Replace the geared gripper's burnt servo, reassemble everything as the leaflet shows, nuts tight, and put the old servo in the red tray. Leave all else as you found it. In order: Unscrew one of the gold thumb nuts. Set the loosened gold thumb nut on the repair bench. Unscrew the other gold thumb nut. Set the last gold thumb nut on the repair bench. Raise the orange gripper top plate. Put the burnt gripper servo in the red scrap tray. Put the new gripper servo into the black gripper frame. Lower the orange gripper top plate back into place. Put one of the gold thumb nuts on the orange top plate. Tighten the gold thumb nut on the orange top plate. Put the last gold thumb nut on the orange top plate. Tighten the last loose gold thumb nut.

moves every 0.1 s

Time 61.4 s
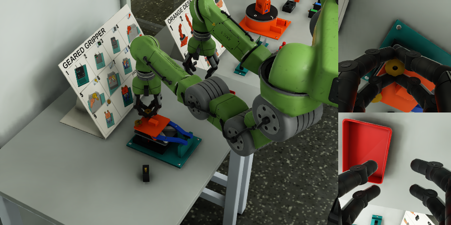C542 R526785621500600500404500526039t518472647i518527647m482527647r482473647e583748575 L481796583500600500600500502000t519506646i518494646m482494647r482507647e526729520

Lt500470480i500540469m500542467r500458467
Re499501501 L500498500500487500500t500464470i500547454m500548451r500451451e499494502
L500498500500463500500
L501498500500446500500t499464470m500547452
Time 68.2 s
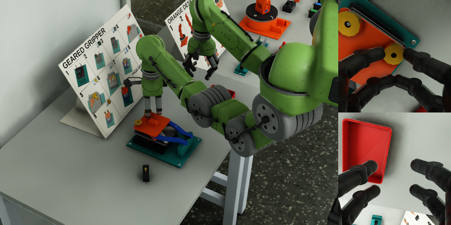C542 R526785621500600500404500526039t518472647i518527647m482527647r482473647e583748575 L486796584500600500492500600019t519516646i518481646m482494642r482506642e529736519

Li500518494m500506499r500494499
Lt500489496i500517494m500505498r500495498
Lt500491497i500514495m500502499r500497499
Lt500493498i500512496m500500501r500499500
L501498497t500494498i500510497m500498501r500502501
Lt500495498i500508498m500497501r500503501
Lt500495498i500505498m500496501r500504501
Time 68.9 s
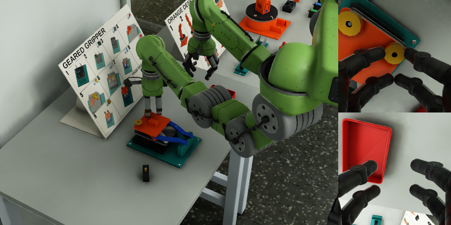C542 R526785621500600499404500526039t518472647i518527647m482527647r482473647e583748575 L486796583500600500492500600020t519518647i518481646m482491644r482508644e529736519

Lt500496498i500504499m500496501r500505501
hold
L501499499500496500500t500493498i500507498m500501500r500499500
Re498501501 L500499502500477500500i500508498m500503499r500497499e498494504
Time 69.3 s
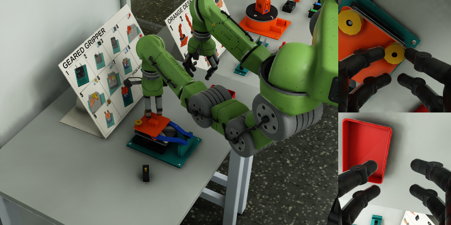C542 R527785621500600500404500526039t518472647i518527647m482527647r482473647e583748575 L486796584500600500486500599021t519518646i518481646m482489644r482511644e529736519

L499498504500456501500t500492498
L497498505500446501500t500492497i500510497m500503499r500497499
L496499505500444500500t500490496i500511496m500504498r500496498
L494499504500444500500t500488496i500513495m500505498r500495498
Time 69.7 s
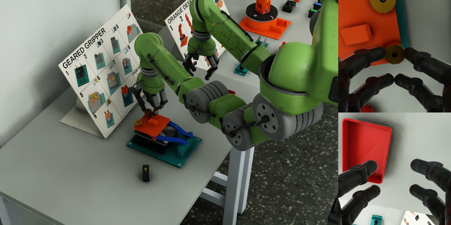C542 R526785621500600500404500526039t518472647i518527647m482527647r482473647e583748575 L484796587500600499420501559020t519518646i518482646m482493643r482507643e527734522

L493498502500445500500t500487495i500515494m500506497r500494497
L493498501501444500500t500486495i500517493m500507497r500493497
L493499499501444500500t500485494i500519492m500508496r500491496
L493498497500445500500
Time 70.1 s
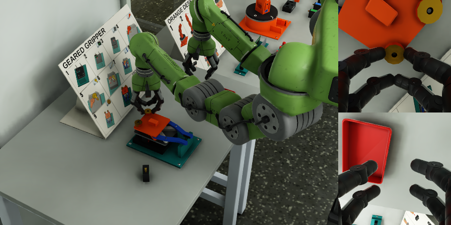C542 R526785621500600500403500526039t518472647i518527647m482527647r482473647e583748575 L480796587501600500402501480019t518517646i518482646m482494642r482506642e525734523

L493498496500445500500
L494498494500444500500
L495498493500444500500
L496498492500445500500
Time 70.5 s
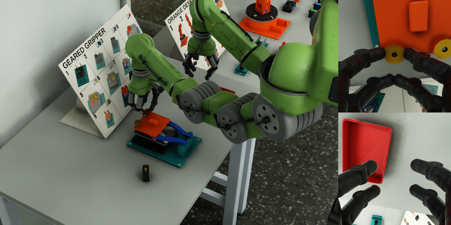C542 R526785621500600500404500526039t518472647i518527647m482527647r482473647e583748575 L478796585501600500449500414019t518517646i518482646m482494642r482506642e523735522

L497498491500444500500
L499498491500444500500
L501498491500444500500
L502498491500444500500
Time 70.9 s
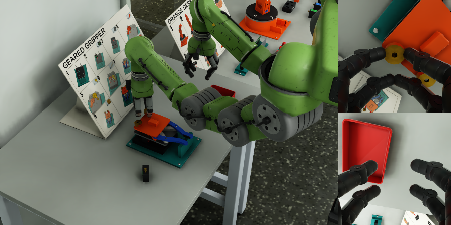C542 R527785621500600500404500526039t518472647i518527647m482527647r482473647e583748575 L477796582500600501530500405019t519517646i518482646m482494642r482506642e524739520

L504499491500445500500
L505500492500445500500
L506499493500449500500
L504496496500468500500
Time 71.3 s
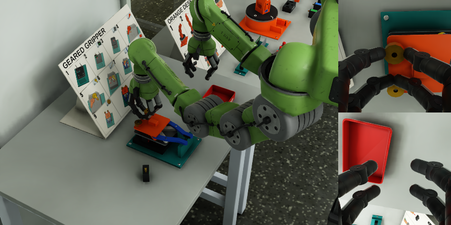C542 R527785621500600499404500526039t518472647i518527647m482527647r482473647e583748575 L479796579500600501587501451019t519517646i518482646m482494642r482506642e525743517

L502494498500488500500
L501492498t500487495i500515494m500505498r500495498
L500492498t500486494i500517493m500507497r500493497
Lt500490497i500512497m500501500r500499500
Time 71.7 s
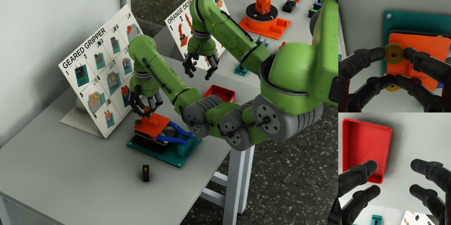C542 R526785621500600499404500526039t518472647i518527647m482527647r482473647e583748575 L479793579500600501590501456019t519517646i518482646m482494643r482506642e526743517

L501498499t500491496i500512496
hold
Li500513495m500502499
R498499496t500503500i500497500m500497500r500504500 L500497496
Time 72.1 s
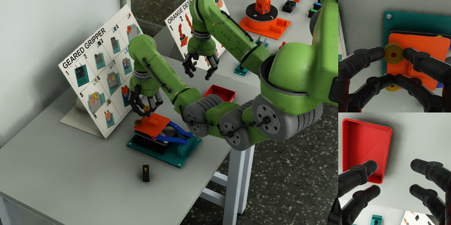C542 R526785621500600499404500526039t518472647i518527647m482527647r482473647e583748575 L479793579500600500589500455019t519517646i518481647m482493643r482507643e525742517

R486500485500503500500t500505500i500494500m500494500r500506500e494496496 L496490489e499501499
R473501472501505500500t500505500 L492484479
R466502466501506500500t500505500i500494500m500494500r500506500 L485488465i500514495m500503498r500497498
R464502465500506500500t500505500i500495500m500495500r500505500 L480496453t500489496i500516494m500505498r500495498
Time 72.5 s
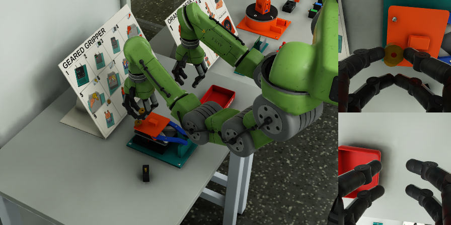C542 R515786610501600500406501533027t518478647i518521647m482521647r482479647e579748572 L475788568499600501589501455019t519517646i518481646m482493643r482506643e524745513

R465502465500506501500t500504499i500494498m500494498r500506498 L478501449t500487495i500518493m500507497r500493497
R466502465500506501500t500517494i500475490m500475490r500524490 L479503449t500486494i500520492m500508496r500492496
R467502466500506501500t500503499i500494498m500494498r500506498 L480507451m500508496
R467502467500506501500t500512496i500483493m500483493r500517493 L480513452t500487495
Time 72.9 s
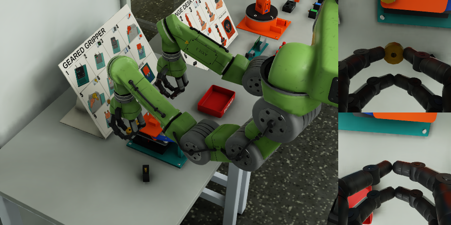C542 R500788595501600500409501542002t518489644i518506642m482507643r482492643e570749569 L466791547500600501589501455019t519516646i518481646m482494642r482506642e523751501

R467502467500506501500t500492504i500513505m500512505r500489505 L481520454
R466502467500506501500 L481525456
R466502466500506501500t500492503i500513505m500511504 L482527457
R466502466500506501500r500494501 L482527458
